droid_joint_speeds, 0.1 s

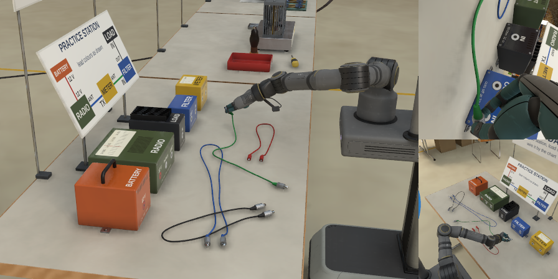R joints 107 -76 103 122 -27 -46 24, 573 33 55, 62 -52 -58, 64 77 -1, 3, tips 14 28 104, 14 51 105, 5 38 53. Torso joints 438. Base. Camera 298 1995 821, 16 -90 -41, -98 -18 1

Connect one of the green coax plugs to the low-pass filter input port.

[0.82, 0.59, 0.33, -0.46, -0.73, -0.56, -0.42, 1.00, 0.000, 0.021, -0.011, -0.003, -0.029, -0.019, 0.000, 0.000, 0.000, -0.003, 0.000, 0.000, 0.00]
